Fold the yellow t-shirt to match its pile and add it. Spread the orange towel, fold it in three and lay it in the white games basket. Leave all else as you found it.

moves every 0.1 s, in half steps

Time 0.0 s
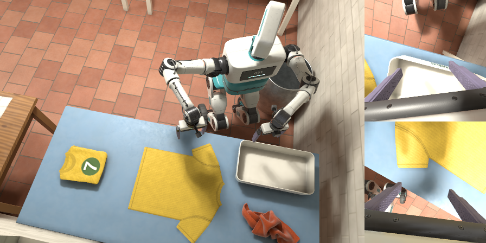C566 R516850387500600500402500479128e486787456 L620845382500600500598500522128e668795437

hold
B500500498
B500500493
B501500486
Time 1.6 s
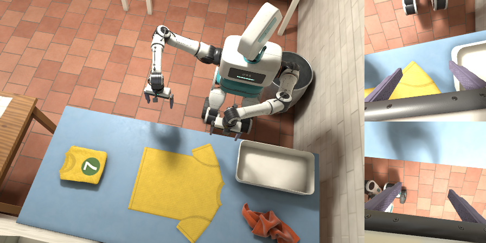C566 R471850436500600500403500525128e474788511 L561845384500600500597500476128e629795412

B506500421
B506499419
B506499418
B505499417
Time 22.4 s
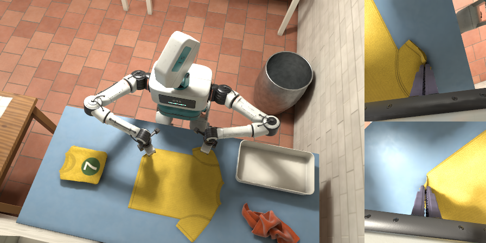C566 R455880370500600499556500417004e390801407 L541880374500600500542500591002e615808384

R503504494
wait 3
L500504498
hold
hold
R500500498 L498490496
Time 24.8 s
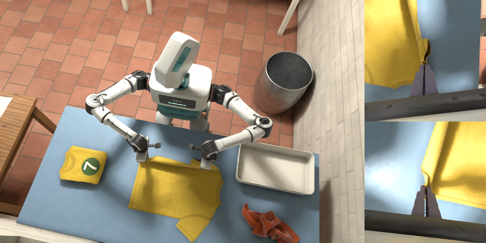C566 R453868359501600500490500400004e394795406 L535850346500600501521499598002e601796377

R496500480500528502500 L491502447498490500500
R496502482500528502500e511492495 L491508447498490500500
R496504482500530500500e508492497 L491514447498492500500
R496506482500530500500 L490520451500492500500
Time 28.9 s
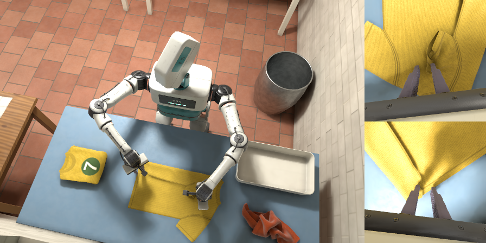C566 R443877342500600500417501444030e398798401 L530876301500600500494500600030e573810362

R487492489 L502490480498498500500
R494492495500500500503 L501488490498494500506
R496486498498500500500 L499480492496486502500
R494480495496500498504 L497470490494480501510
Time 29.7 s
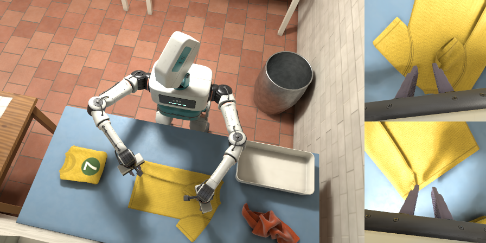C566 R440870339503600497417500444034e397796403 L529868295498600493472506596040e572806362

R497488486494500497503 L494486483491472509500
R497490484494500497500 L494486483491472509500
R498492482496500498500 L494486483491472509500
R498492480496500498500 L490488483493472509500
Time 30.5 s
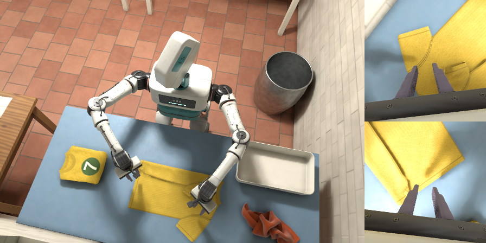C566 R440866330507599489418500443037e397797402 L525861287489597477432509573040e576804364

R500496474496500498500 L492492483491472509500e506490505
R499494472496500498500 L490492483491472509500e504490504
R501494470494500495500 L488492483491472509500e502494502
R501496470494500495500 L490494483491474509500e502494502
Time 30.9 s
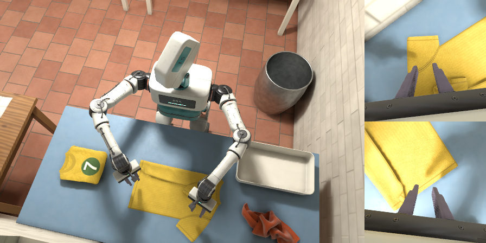C566 R440865324510598486418500443037e399798401 L523859284488594468417508555040e577802364

R501498468494500497500 L490494483493474509500
R503498466494500497500 L488494483493472511500
R501496464494500497500e517502488 L488496483491472511500
R503498464494500497500e519502486 L488498483491474509500
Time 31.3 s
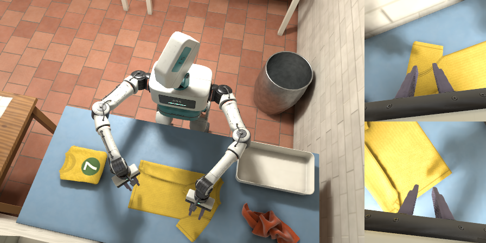C566 R440864317512598483418500443037e402799398 L521858280488592462408504539040e576801365

R503498466494500497500e517506488 L489496485493476507500
R503500470496500498500e517508488 L489498487493478507500
R502500476496500498500 L493498489495484506500
R503500486 L497498494498490502500
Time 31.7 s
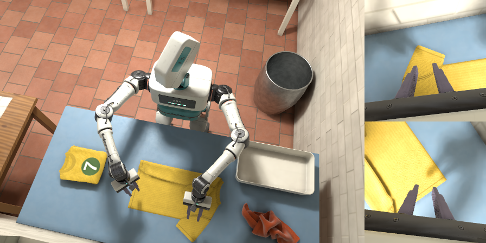C566 R441864310514597479418500443037e406801395 L519858277491589455402500521040e574800364

R501500494 L498500498498496502500
hold
hold
R500500500
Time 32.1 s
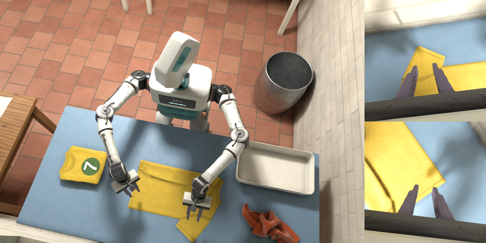C566 R441864309514597479418500443037e407801394 L518858277491588454402500519040e574800364

hold
B508500500
B520500500
B528500500
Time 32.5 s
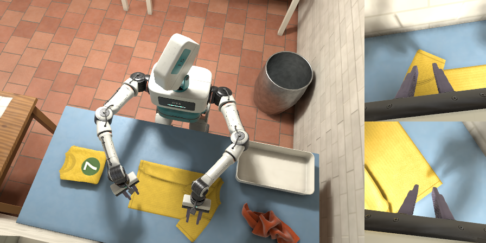C566 R440864304514597478418500443037e406801391 L517858271491588453402500519040e574800361

B524500500
B512500500
hold
hold
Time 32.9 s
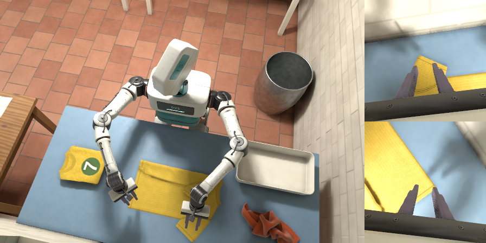C566 R439864299514597479418500443037e405801384 L516858267491588454402500519040e572800354

hold
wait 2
R500500500
R500502498 L498504496
R500506496 L499508492
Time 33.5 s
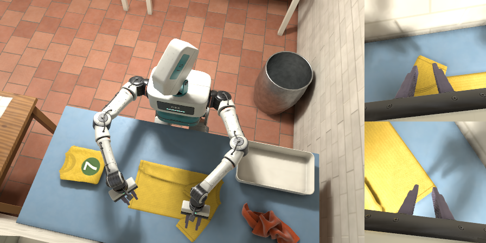C566 R439864299514597479418500443037e405801384 L516858267491588454402500519040e572801354

R501512492502500500500 L497514488502500500500
R499516488 L496520482
R499520486502500502500 L496528478502500498500
R499522486 L496530478502500498500
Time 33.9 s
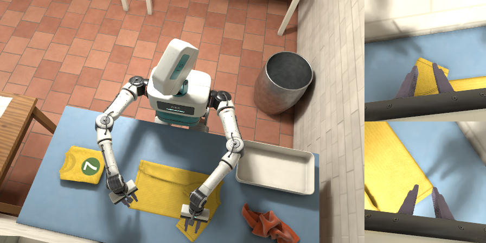C566 R439867297514597480418500443037e408804382 L516862262491589455402500519040e567804353

R501524490502502502500 L496532480502500498500
R499524492 L497534484
R498526496502500500500 L497534488502500500500
R498524498 L499534490
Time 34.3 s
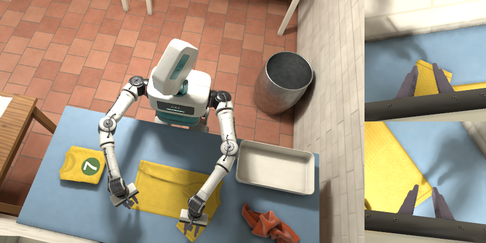C566 R439873295513597481417500444037e410807380 L515870259492590457402500519040e562809351

R500522500 L497532494
R500520500 L500528498
R500514500 L500520498
R500508500 L500514498
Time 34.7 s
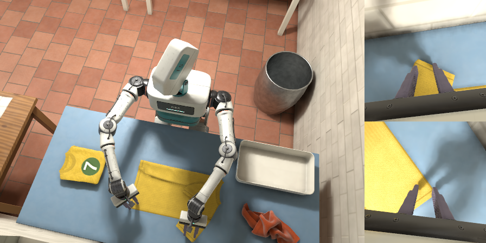C566 R439877295513597481417500444037e410809380 L515876258491590457402500519040e561812351

R500504500
hold
hold
hold
R500502500 L500502500
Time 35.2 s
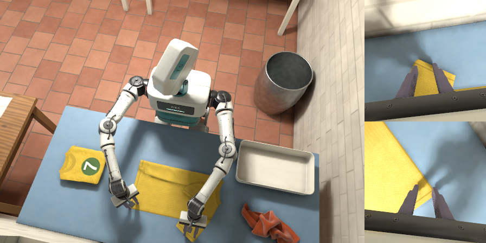C566 R439878295513597481417500444037e410809380 L515877258492590457402500519040e561813350

R500504500 L500502498
R500504498 L500504498
R500504498
L500502500
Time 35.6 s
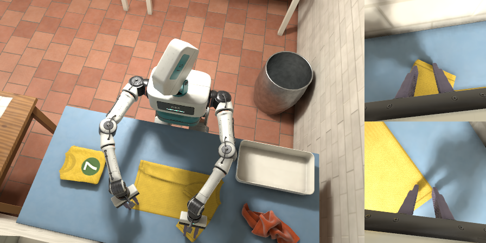C566 R439879295513597481417500444037e410810380 L515877258492590457402500519040e560813350

R502504500 L500502498
R502506500500500502497 L500504498
R500506498500500502496
R500506498500500500509 L500502498
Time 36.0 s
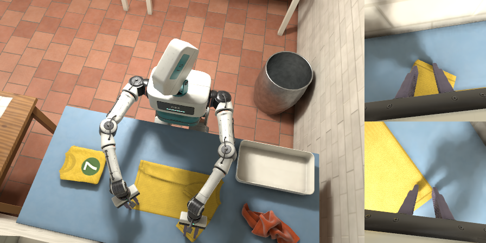C566 R439879294512597481417500444037e411810379 L515878257491590457402500519040e560814350

L500504498
R500508500
R500508500500500500494 L498504498500500500494
R502508500 L498504498
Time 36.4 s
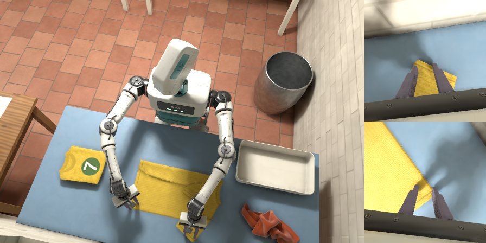C566 R439879294512597481417500444036e411810379 L515878257492590457402500519040e559814350

R504508502500500500490 L498504498500500500490
R506508505 L500504498500500500490
R506508505502500500490 L500504498500500500492
R506508505502500500494 L500504498
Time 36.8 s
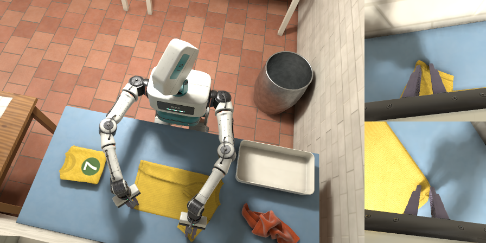C566 R440879295512597481417499444023e410810380 L515879257491590457402500519022e559814350

R506508505500500500492 L498506498500500500495
R506508505
R506508505502500498495 L500506500500500498494
R506510505
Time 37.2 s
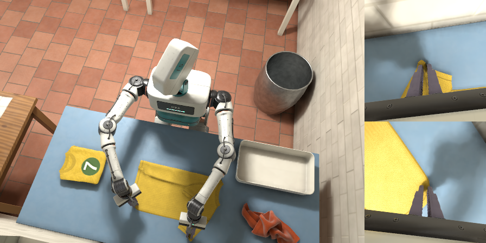C566 R441879296513597481417500444011e410810380 L515879257492590456402500519012e559814350

R506510505502500500497 L500508498502500500496
R508510505
R508510505502500500495 L500508498500500500495
R508510505
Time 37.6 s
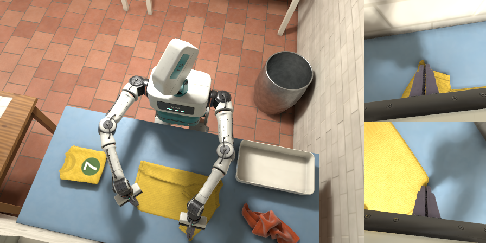C566 R442879296512597481417499444002e410810380 L514879257492590456402500519003e558815350

R506510505 L502506500
hold
L500508498
hold
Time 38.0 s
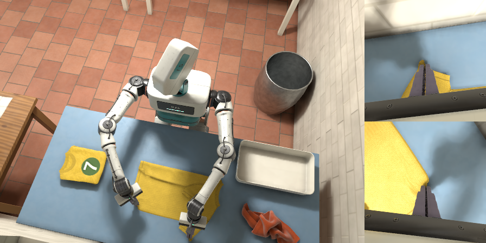C566 R442879297512597481417499444002e409809380 L514879257492590456402500519003e559815350

hold
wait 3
R504506502502498498500 L502494502502500500500
R504500504 L502478504
R503492506502494500500 L503464508
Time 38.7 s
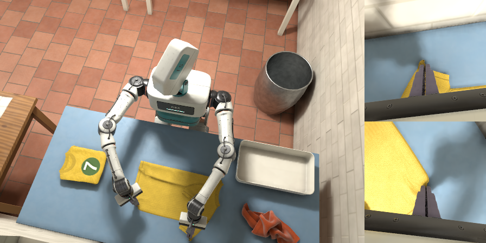C566 R443879297513597482417500443002e409809380 L515877257492590457402500519003e559813350

R501486506500488502500 L503456514
R501482506498480504500 L506452519
R501482508496474504500 L506452525
R501480512495472506500 L507454529502500500500
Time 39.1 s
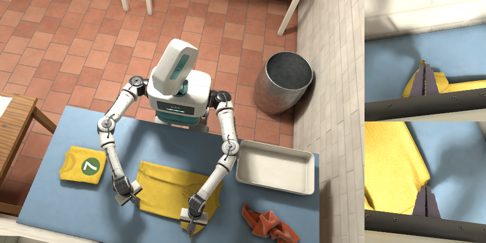C566 R443876298513598482425498434002e408808381 L515868260492590457402500519003e565807352

R501482514495472506500 L507454533
R503484514497470506500 L509456537
R503484514497470506500 L508460539
R505484516499470506500 L510464543498500500500
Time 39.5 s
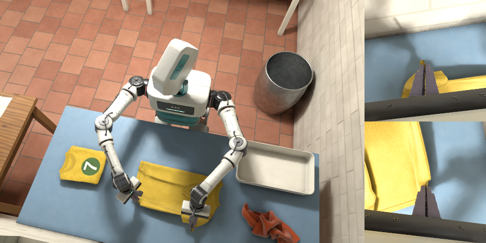C566 R444872302513598482443493418002e405806383 L517857269492590457402500519003e572800354

R502486518501470508500e499484506 L510468547
R502490520501470508500 L512472547498500500500
R504492520501472508500 L512476549498500500500
R502494520501472506500 L511482551498500502500
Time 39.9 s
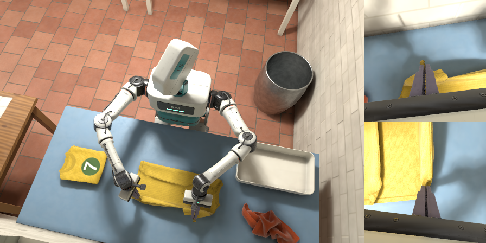C566 R444869306511598485464490407002e405804384 L520850280492589455402500519003e582795359

R502496520501470506500 L511488551498500502500
R502498520501470506500 L511496551498500500500
R504500522501470506500 L511500551498500500500
R504502522501470506500 L511506551498500500500e534492521
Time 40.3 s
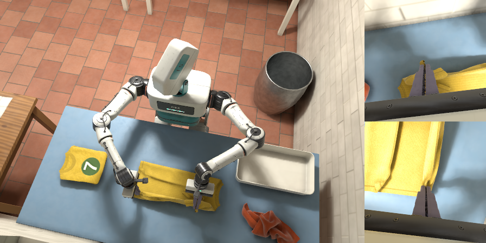C566 R445869310509599488483490402002e403803385 L522849290491588453402500519003e592793364

R504504520503470506500 L511512551498500500500e532494521
R502506520503470506500 L510518549498500502500e530500519
R502510520501470506500 L510522545498500502500
R502512518501470506500e498496502 L510526543498500500500
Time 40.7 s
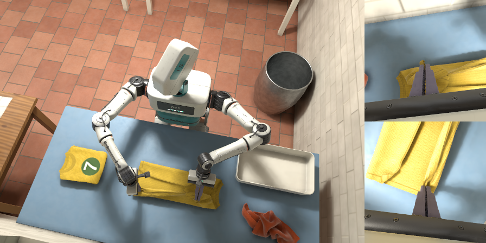C566 R446870315507599492507491401002e403804385 L524852301490586450402500519003e599793368

R503512516504470504500 L508532541498500500500
R503514514504470504500 L508536539498500500500
R501516514504470504500 L507540535498500500500
R501516514504470504500 L505540529498500502500
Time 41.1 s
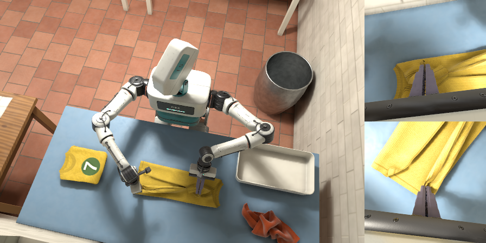C566 R446873318505600495530494405002e403804385 L526859310490585448402500519003e603796370

R501516512504472504500 L506542525498500502500
R501516510504470504500 L506544521496500500500
R501516508504472504500 L505540516496500500500
R499514506504480504500 L503536510496500500500
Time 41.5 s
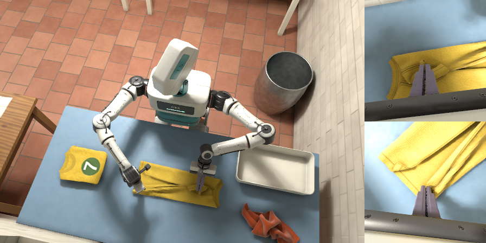C566 R446877321502600499553498415002e403806384 L527869315490583446402500519003e606800370

R500512504504490502500 L501532506
L500520504498500502500
hold
hold
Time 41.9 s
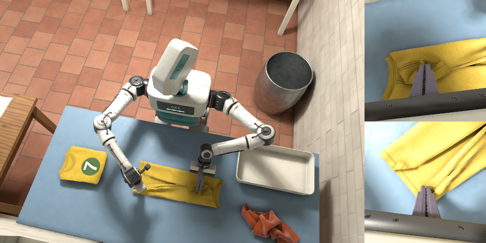C566 R446878321501600501556500417002e404807383 L527873316489582444402500518003e606802370

hold
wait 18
R498498498500502500500 L498494496
R498494496500506502500 L499484492502500498500e496484502
R499488492500512502500e510486499 L497470484504500498500
